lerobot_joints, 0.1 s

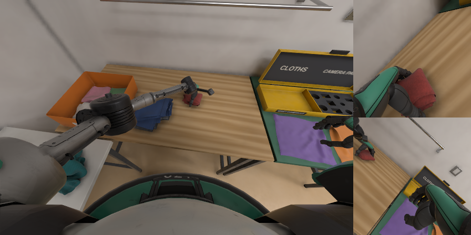R joints 35 137 -85 128 65 17 31, 265 -506 198, 25 0 -97, 97 -1 25, 35, tips 15 22 124, 21 72 126, 4 72 125, -12 72 122, -28 74 109. L joints 63 -5 -83 42 34 -44 46, 598 -103 17, 3 0 -100, -95 32 -3, 96, tips 15 12 123, 21 -105 125, 4 -106 125, -13 -107 122, -28 -103 103. Torso joints 329. Base. Head 0 54. Camera 93 0 572, 54 0 -84, 0 -100 0
{"right_j1.pos": 35.2, "right_j2.pos": 137.0, "right_j3.pos": -84.7, "right_j4.pos": 128.2, "right_j5.pos": 64.8, "right_j6.pos": 17.2, "right_j7.pos": 30.6, "right_grip.pos": 36, "right_thumb_x.pos": 15.0, "right_thumb_y.pos": 21.8, "right_thumb_z.pos": 124.2, "right_index_x.pos": 20.7, "right_index_y.pos": 71.7, "right_index_z.pos": 125.7, "right_middle_x.pos": 4.0, "right_middle_y.pos": 71.6, "right_middle_z.pos": 125.1, "right_ring_x.pos": -12.2, "right_ring_y.pos": 72.0, "right_ring_z.pos": 121.9, "right_little_x.pos": -27.5, "right_little_y.pos": 74.4, "right_little_z.pos": 109.0, "left_j1.pos": 62.8, "left_j2.pos": -5.2, "left_j3.pos": -83.1, "left_j4.pos": 42.2, "left_j5.pos": 34.4, "left_j6.pos": -43.7, "left_j7.pos": 45.8, "left_grip.pos": 100, "left_thumb_x.pos": 14.9, "left_thumb_y.pos": 11.9, "left_thumb_z.pos": 122.8, "left_index_x.pos": 21.1, "left_index_y.pos": -104.9, "left_index_z.pos": 124.5, "left_middle_x.pos": 3.9, "left_middle_y.pos": -106.3, "left_middle_z.pos": 125.4, "left_ring_x.pos": -12.7, "left_ring_y.pos": -106.7, "left_ring_z.pos": 121.7, "left_little_x.pos": -27.9, "left_little_y.pos": -103.2, "left_little_z.pos": 102.9, "t1.pos": 328.8, "forward.pos": 0.0, "left.pos": 0.0, "turn_left.pos": 0.0, "pan.pos": 0.0, "tilt.pos": 54.3}

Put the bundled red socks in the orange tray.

{"right_j1.pos": 35.2, "right_j2.pos": 137.0, "right_j3.pos": -84.7, "right_j4.pos": 128.2, "right_j5.pos": 64.8, "right_j6.pos": 17.2, "right_j7.pos": 30.6, "right_grip.pos": 37, "right_thumb_x.pos": 15.0, "right_thumb_y.pos": 21.5, "right_thumb_z.pos": 124.1, "right_index_x.pos": 20.8, "right_index_y.pos": 71.6, "right_index_z.pos": 125.7, "right_middle_x.pos": 4.0, "right_middle_y.pos": 72.2, "right_middle_z.pos": 124.9, "right_ring_x.pos": -12.2, "right_ring_y.pos": 72.2, "right_ring_z.pos": 122.0, "right_little_x.pos": -28.1, "right_little_y.pos": 73.7, "right_little_z.pos": 109.4, "left_j1.pos": 62.7, "left_j2.pos": -5.5, "left_j3.pos": -83.1, "left_j4.pos": 41.8, "left_j5.pos": 34.4, "left_j6.pos": -43.4, "left_j7.pos": 45.7, "left_grip.pos": 92, "left_thumb_x.pos": 14.9, "left_thumb_y.pos": -0.1, "left_thumb_z.pos": 124.8, "left_index_x.pos": 21.1, "left_index_y.pos": -97.9, "left_index_z.pos": 125.5, "left_middle_x.pos": 3.9, "left_middle_y.pos": -99.3, "left_middle_z.pos": 125.4, "left_ring_x.pos": -12.7, "left_ring_y.pos": -99.7, "left_ring_z.pos": 121.7, "left_little_x.pos": -27.9, "left_little_y.pos": -97.2, "left_little_z.pos": 105.9, "t1.pos": 328.8, "forward.pos": 0.1, "left.pos": 0.1, "turn_left.pos": 0.0, "pan.pos": 0.0, "tilt.pos": 54.3}
